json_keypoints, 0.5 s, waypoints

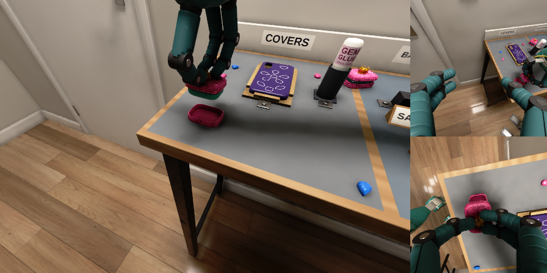R 428 -33 73, 0 1 -100, 80 -60 0, 6, tips 0 -13 130, 12 10 132, -12 10 131. L 518 194 249, 52 -56 -64, -73 -68 1, 75, tips 0 46 146, 12 -45 147, -12 -45 147. Base. Head -6 45. Camera 189 -8 193, 71 -7 -70, -10 -99 0
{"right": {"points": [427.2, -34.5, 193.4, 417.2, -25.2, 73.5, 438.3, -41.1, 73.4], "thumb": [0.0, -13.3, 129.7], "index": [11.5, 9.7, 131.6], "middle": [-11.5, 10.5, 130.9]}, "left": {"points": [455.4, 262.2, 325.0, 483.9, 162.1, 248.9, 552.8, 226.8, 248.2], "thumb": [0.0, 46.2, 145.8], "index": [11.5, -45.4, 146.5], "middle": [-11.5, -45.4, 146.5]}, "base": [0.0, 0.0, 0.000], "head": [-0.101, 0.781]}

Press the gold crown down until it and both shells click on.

{"right": {"points": [428.0, -34.0, 164.0, 420.3, -27.1, 44.0, 436.5, -38.9, 44.0], "thumb": [0.0, -11.3, 129.2], "index": [11.5, 5.9, 129.7], "middle": [-11.5, 8.5, 129.8]}, "left": {"points": [455.5, 262.1, 325.3, 483.8, 161.8, 249.2, 553.1, 226.9, 248.5], "thumb": [0.0, 46.5, 145.8], "index": [11.5, -45.8, 146.5], "middle": [-11.5, -45.8, 146.5]}, "base": [0.4, 0.5, 0.000], "head": [-0.099, 0.780]}
